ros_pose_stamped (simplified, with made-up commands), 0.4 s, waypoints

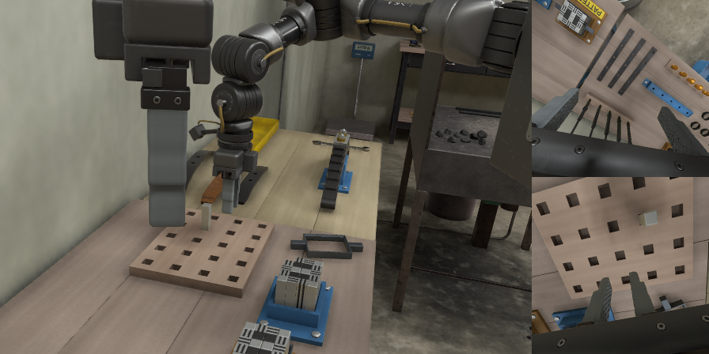R 502 -416 115, 1 4 -100, -38 -92 -4, 26. L 613 156 406, 0 0 -100, 0 100 0, 110. Base. Camera 608 494 537, -17 -91 -36, -98 16 8
right_pose: {position: {x: 0.5022, y: -0.4161, z: 0.1150}, orientation: {x: -0.981, y: 0.193, z: -0.004, w: 0.019}}
right_gripper: {position: 0.0259}
left_pose: {position: {x: 0.6133, y: 0.1558, z: 0.4062}, orientation: {x: 0.000, y: -1.000, z: 0.000, w: 0.000}}
left_gripper: {position: 0.1100}
base: {forward: 0.0000, left: 0.0000, turn_left: 0.000}

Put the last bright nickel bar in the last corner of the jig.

right_pose: {position: {x: 0.5427, y: -0.4903, z: 0.1016}, orientation: {x: -0.981, y: 0.194, z: -0.002, w: 0.002}}
base: {forward: 0.0001, left: 0.0000, turn_left: 0.000}
